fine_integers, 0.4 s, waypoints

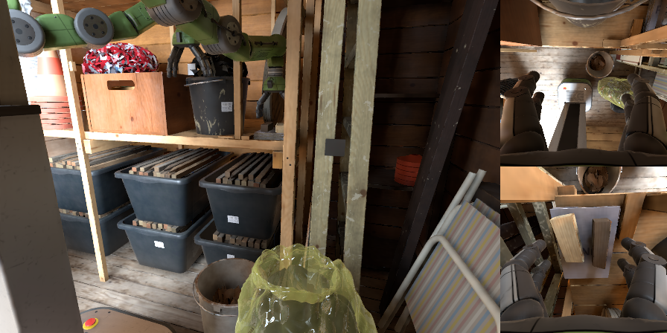R 679 -393 939, 5 0 -100, 1 100 0, 113, tips 18 -64 147, 18 65 147, -18 65 147, -18 -65 147. L 521 -103 1096, 13 1 -99, 0 -100 -1, 126, tips 18 74 147, 18 -74 147, -18 -74 147, -18 74 147. Camera -404 -633 1022, 92 29 -26, 30 -95 0
67948,-39312,93907,111,30875,11,11298,1843,-6435,14664,1842,6463,14679,-1842,6463,14679,-1842,-6465,14678,52070,-10275,109577,-31290,10,-2016,12610,1842,7401,14657,1842,-7408,14654,-1842,-7408,14653,-1842,7408,14653

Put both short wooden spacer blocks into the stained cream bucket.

68042,-39325,91596,110,30799,-84,12092,1844,-6835,14664,1842,6863,14679,-1842,6863,14679,-1842,-6865,14678,52064,-10271,109528,-31290,13,-2013,12610,1842,7402,14656,1842,-7409,14653,-1842,-7409,14653,-1842,7410,14652
